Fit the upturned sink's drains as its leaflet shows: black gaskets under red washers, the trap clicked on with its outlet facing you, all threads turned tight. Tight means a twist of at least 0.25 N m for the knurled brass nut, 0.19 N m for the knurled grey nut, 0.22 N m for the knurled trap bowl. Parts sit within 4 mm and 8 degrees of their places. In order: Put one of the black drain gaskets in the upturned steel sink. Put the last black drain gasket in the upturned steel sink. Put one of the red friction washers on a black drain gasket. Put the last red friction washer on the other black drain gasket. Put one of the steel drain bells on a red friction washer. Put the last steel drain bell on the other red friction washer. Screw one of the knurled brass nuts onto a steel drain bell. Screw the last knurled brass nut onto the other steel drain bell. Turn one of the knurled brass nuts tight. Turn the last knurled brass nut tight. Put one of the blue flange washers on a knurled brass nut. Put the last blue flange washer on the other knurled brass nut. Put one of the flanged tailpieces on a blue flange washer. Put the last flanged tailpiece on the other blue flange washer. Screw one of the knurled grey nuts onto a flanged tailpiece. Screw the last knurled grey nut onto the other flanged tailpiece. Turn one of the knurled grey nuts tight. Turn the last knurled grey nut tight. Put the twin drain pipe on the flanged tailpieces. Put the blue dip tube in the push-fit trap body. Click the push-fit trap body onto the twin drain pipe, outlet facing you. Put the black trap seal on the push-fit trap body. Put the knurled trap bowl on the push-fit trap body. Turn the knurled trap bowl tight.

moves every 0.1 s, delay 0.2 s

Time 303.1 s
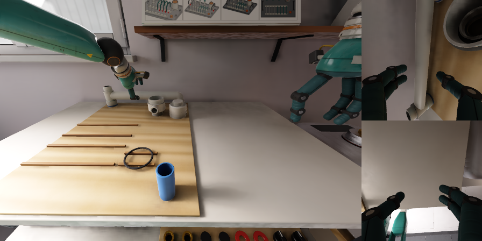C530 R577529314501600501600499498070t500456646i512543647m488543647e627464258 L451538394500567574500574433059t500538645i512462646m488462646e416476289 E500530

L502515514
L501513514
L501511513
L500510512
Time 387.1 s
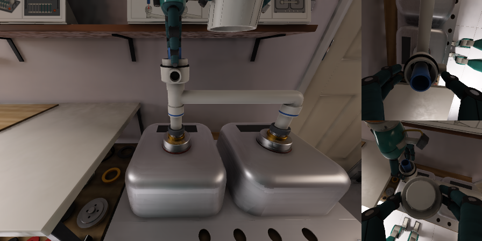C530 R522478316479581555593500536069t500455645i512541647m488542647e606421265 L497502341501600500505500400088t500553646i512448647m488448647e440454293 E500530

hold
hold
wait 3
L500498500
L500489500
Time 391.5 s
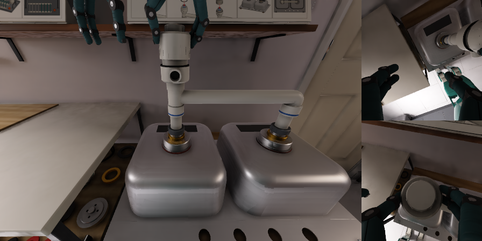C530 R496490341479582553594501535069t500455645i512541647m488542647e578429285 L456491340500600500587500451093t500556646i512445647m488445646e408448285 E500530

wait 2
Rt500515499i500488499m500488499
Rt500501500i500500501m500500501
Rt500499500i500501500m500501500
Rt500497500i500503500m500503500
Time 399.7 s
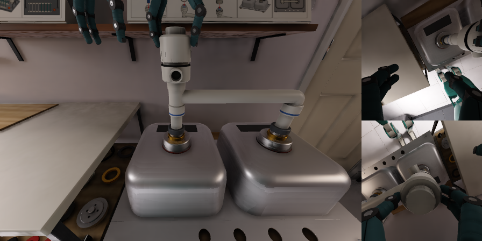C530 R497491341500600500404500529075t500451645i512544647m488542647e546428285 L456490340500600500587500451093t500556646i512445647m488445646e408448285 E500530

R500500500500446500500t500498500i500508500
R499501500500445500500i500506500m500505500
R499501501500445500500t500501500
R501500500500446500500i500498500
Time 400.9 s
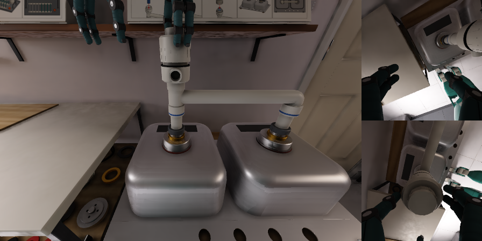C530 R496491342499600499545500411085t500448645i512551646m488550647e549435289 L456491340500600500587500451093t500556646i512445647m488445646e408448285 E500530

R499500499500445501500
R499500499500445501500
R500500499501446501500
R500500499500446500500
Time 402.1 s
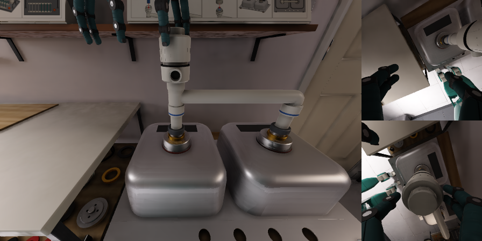C530 R496491341500600500523500597085t500448645i512551646m488550647e551440291 L456491340500600500587500451093t500556646i512445647m488445646e408448285 E500530

R501500500500450500500
R500500500500469500500
R499500500500489500500
R500500500500498500500
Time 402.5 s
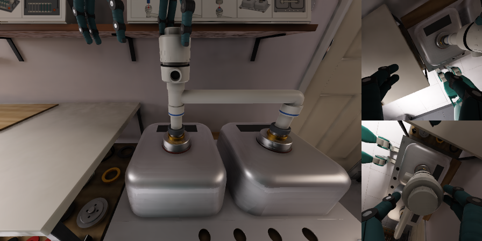C530 R496491341500600500450500587085t500448645i512551646m488550647e552442291 L456491340500600500587500451093t500556646i512445647m488445646e408448285 E500530

hold
Rt500504500i500495500m500497499
Rt500505500m500496499
Ri500495500m500496500
Rt500503500i500495500m500495500
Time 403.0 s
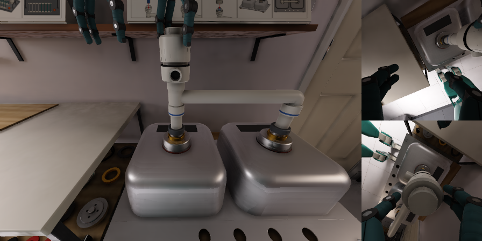C530 R496491341499600500447500585081t500450645i512549646m488548647e552442291 L456491340500600500587500451093t500556646i512445647m488445646e408448285 E500530

Ri500495500m500494500
Rt500502500i500495500m500495500
Rt500498500i500499500m500499500
Rt500507500i500494500m500494500
Rt500517499i500488499m500488499
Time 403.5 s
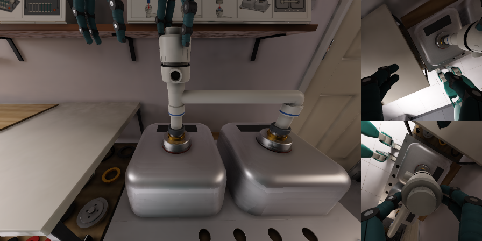C530 R496491341499600500447500585074t500452645i512544646m488543646e552442291 L456491340500600500587500451093t500556646i512445647m488445646e408448285 E500530

Rt500524497i500483498m500483498
R500500500500504500500i500483498m500483498
R500500500500523500500t500524496i500480497m500480497
R499500500500543500500
R499500500500552499500
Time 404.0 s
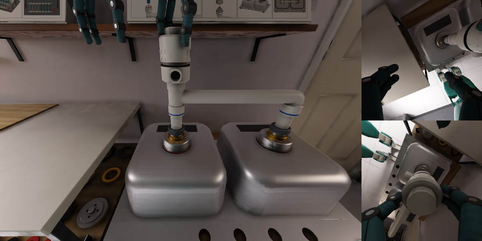C530 R496491341499600500449500586070t500456645i512543646m488542646e552442291 L456491340500600500587500451093t500556646i512445647m488445646e408448285 E500530

R499500500500554499500
R499500500500554500500
R499500500500554500500e499494498
R500500500500554500500
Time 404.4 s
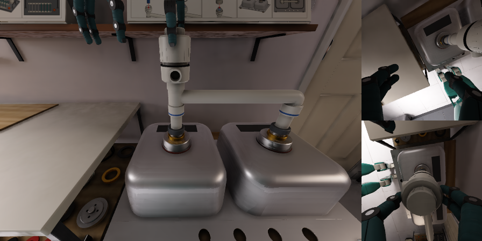C530 R496492341500600499518501598070t500456645i512542646m488542646e551441291 L456491340500600500587500451093t500556646i512445647m488445646e408448285 E500530

R499500501500555499500
R499500501500555499500
R500500500500554499500
R500500500500554499500
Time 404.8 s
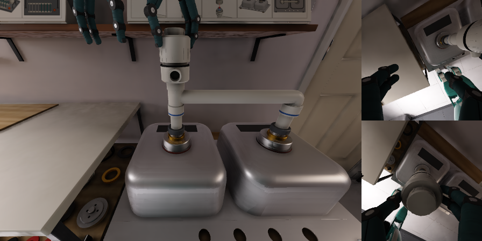C530 R496492342499600499584501554070t500456645i512542646m488542646e550439290 L456491340500600500587500451093t500556646i512445647m488445646e408448285 E500530

R500500501500554499500
R500500501500554499500
R501500500500554499500
R501500500500554499500e497493497
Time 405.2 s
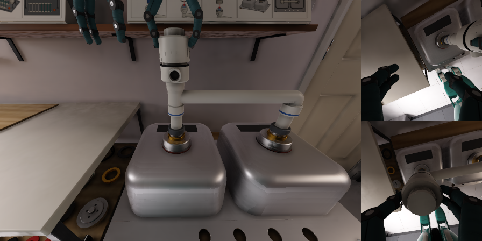C530 R496492342499600499597501476070t500456645i512542646m488542646e550438290 L456491340500600500587500451093t500556646i512445647m488445646e408448285 E500530

R501500500500555499500
R500500500500555499500
R501500500499554499500
R501500500499554499500
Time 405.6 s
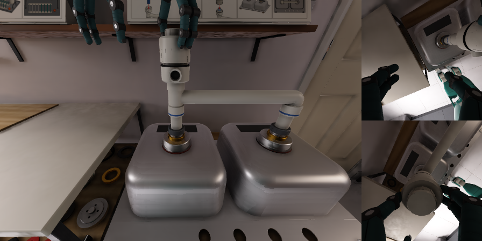C530 R496492342499600500540500408070t500456645i512542646m488542646e549435288 L456491340500600500587500451093t500556646i512445647m488445646e408449285 E500530

R501500499500554500500
R501500499500554500500
R501500500499555500500
R500500500499555500500
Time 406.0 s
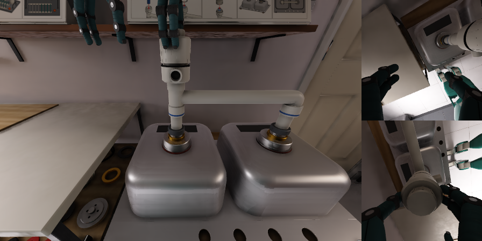C530 R496492342499600500461500408070t500456645i512542646m488542646e549433288 L456491340500600500587500451093t500556646i512445647m488445646e408448285 E500530

R500500499500554499500e496492496
R500500499500554499500
R500500499500554500500
R500500500500554501500
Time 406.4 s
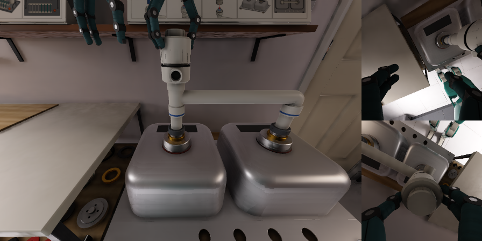C530 R496492342500600500406500466070t500456645i512542646m488542646e546430286 L456491340500600500587500451093t500556646i512445647m488445646e408448285 E500530

R500500500500551501500
R500500500500532500500
R500500500500511500500
hold
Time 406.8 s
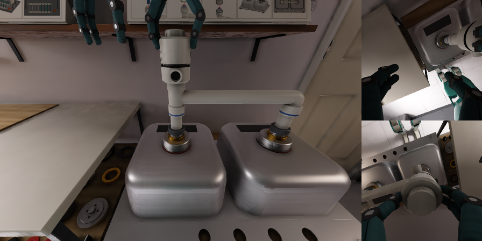C530 R496492342500600500406500534070t500456645i512542646m488542646e546429285 L456491340500600500587500451093t500556646i512445647m488445646e408448285 E500530

hold
Rt500512499i500490499m500490499
R500500500500499501500t500499500i500499500m500499500
R500500500500498501500t500499500i500501500m500502500
R500500500500494500500t500498500i500503500m500503500
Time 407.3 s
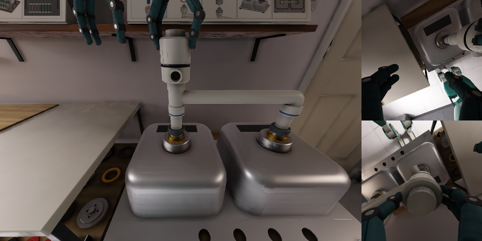C530 R496492342500600500410500543070t500455645i512543646m488542646e545429285 L456491340500600500587500451093t500556646i512445647m488445646e408448285 E500530

R501500500500476500500t500497500i500504500m500504500
R500500500500457501500t500494500i500507500m500507500
R500500501500448501500t500496500i500505500
R500500501500446500500m500504500
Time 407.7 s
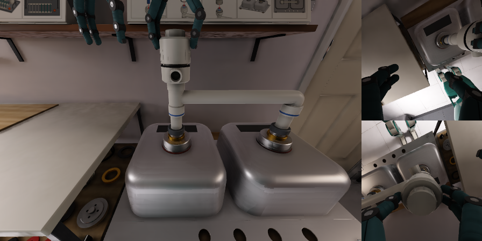C530 R496492342500600500404500527076t500452645i512546646m488545646e546429286 L456491340500600500587500451093t500556646i512445647m488445646e408448285 E500530

R500500500500446500500m500501500
R500500500500446500500
R499500500500446501500e501503501
R499500501500446501500
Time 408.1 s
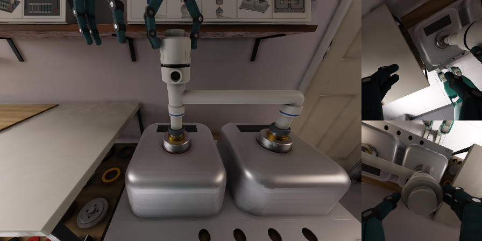C530 R496492342500600499413499450084t500449645i512550646m488550646e548432287 L456491340500600500587500451093t500556646i512445647m488445646e408448285 E500530

R499500500500446500500
R500501500500446500500
R499500500500446501500
R499500500500446501500
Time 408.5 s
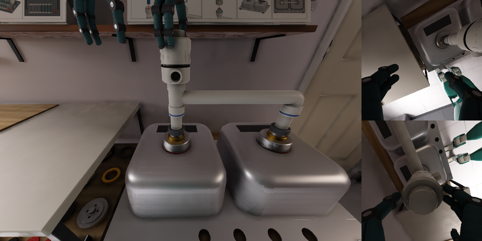C530 R496493342500600499477499403085t500449645i512550646m488550646e548434288 L456491340500600500587500451093t500556646i512445647m488445646e408449285 E500530

R500500500501446500500
R500500500501446500500
R500500499500446500500
R499500499499446501500
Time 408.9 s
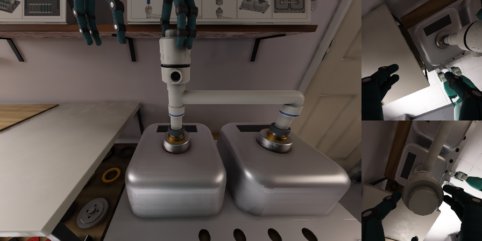C530 R496492342500600500563500422085t500449645i512550646m488550646e549437289 L456491340500600500587500451093t500556646i512445647m488445646e408449285 E500530

R500500500500446501500
R500500500500446500500
R500500499500446500500
R500500499500446501500
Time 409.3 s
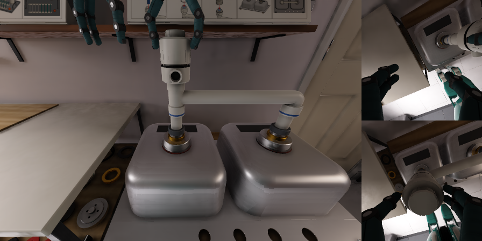C530 R496492342499600500600501492085t500449645i512550646m488550646e550439290 L456491340500600500587500451093t500556646i512445647m488445646e408448285 E500530

R500500499500446501500
R500500500500446500500e501500500
R500500500500446500500
R501500500500446501500
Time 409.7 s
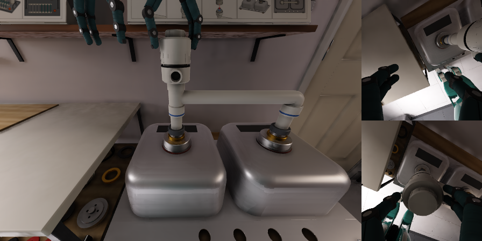C530 R496492341499600499574501567085t500449645i512550646m488550646e550440290 L456491340500600500587500451093t500556646i512445647m488445646e408449285 E500530

R501499500500446501500
R501500500500446500500
R500501500500446500500
R500500500500450500500
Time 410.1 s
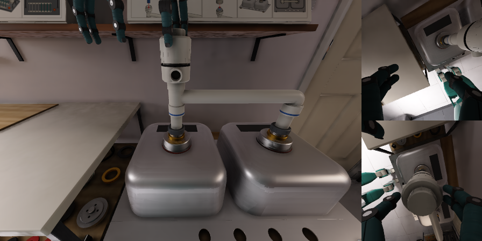C530 R496492341499600500512501599085t500449645i512550646m488550646e551441291 L456490340500600500587500451093t500556646i512445647m488445646e408448285 E500530

R500500500500468500500
hold
hold
R501500500500500500500
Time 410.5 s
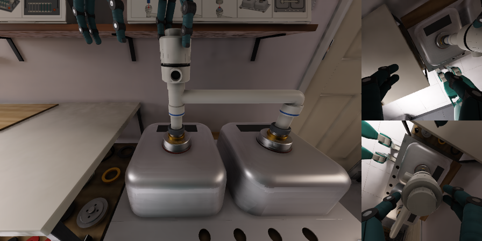C530 R496492341500600500446500584085t500449645i512550646m488550646e551442291 L456490340500600500587500451093t500556646i512445647m488445646e408448285 E500530

hold
Rt500505500i500495500m500495500
hold
Rt500505500i500494500m500495500
